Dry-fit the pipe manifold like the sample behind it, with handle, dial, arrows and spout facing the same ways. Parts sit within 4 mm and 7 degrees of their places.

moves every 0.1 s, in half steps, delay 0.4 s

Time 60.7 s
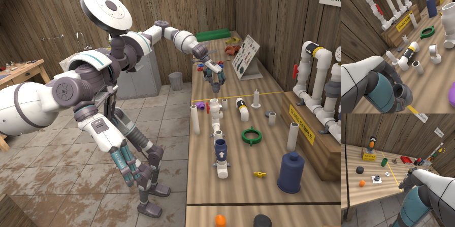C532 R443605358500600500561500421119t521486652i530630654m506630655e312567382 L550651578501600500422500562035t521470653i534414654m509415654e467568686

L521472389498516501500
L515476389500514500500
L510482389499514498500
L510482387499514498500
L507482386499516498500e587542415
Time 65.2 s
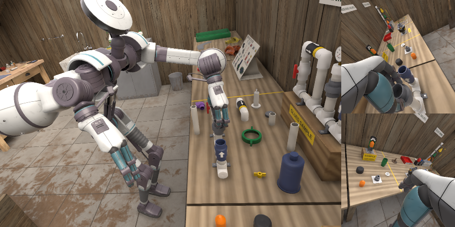C532 R443605358500600500561500421119t521486652i530630654m506630655e311567382 L528632435500600498480502598035t520470653i534415654m509415654e540608572

L500518500
hold
hold
hold
hold
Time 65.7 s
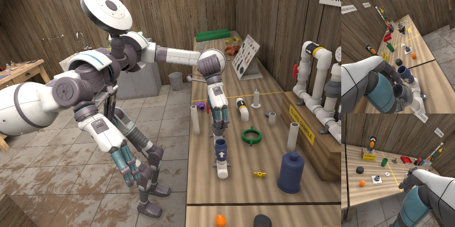C532 R443605358500600500561500421119t521486652i530630654m506630655e311567382 L527634435500600498480502598035t521470653i534415654m509415654e540608572

L500510500
L503520501
L503524501
L501518502
hold
L500512500
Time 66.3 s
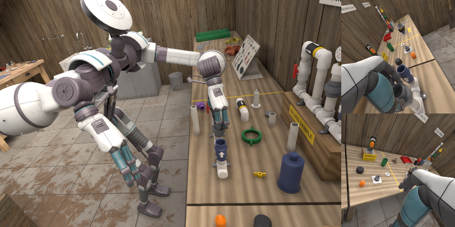C532 R443605358500600500561500421119t521486652i530630654m506630655e311567382 L527635435500600498480502598035t521470653i534415654m509415654e539610572

hold
hold
L502510499t501489498i499506499m500506498
L502508499t500496500i500502500m500502500
L502506499t500501500i500499500m500499500
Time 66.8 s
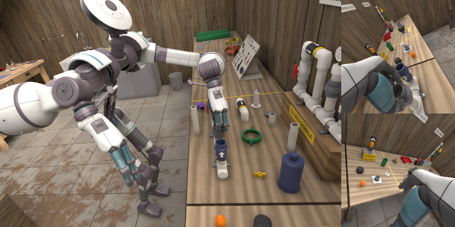C532 R443605358500600500561500421119t521486652i530630654m506630655e311567382 L527638435500600497480503598035t521470653i534415654m509416654e539611573

L500504500
Li500499500m500499500
L500498500t500501500i500499500m500498500e504490499
L500476500t500503500i500497500m500496500
L500452504500502500500t500507500i500493500m500491501
L496442529500512496500t501509500i500490500m500489501
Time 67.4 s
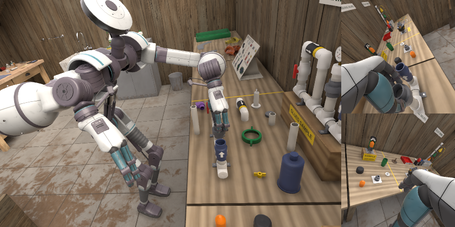C532 R443605358500600500561500421119t521486652i530630654m506630655e311567382 L527638435500600498480502598038t521472653i534414654m509415654e539611573

L493454560503522490500t501510500i500489500m500489500
L491472592502530489500t501510500i500489500m500490500
L490490611501534487500t500511500i500489500m500490500
L489502620501536487500t500511500i500489500m500489500e484490620
L489504620501536487500e479486622
